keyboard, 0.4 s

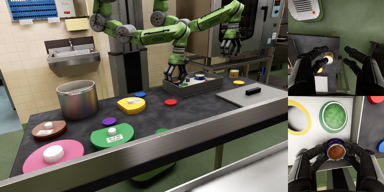R 142 333 957, -13 99 -7, -90 -15 -41, 37, tips 19 -27 146, 18 26 146, -18 26 146, -18 -27 146. L 514 252 1164, 0 100 0, 91 0 43, 41, tips 19 29 146, 18 -28 146, -18 -29 146, -18 29 146. Base. Camera 376, -3 39 92, 100 7 0

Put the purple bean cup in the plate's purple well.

R> r13 z9 thumb 0 -4 0 index 0 5 1 middle 0 5 0 ring 0 -5 1 L> f4 s15 z5 thumb 0 3 0 index 0 -3 0 middle 0 -2 0 ring 0 1 0
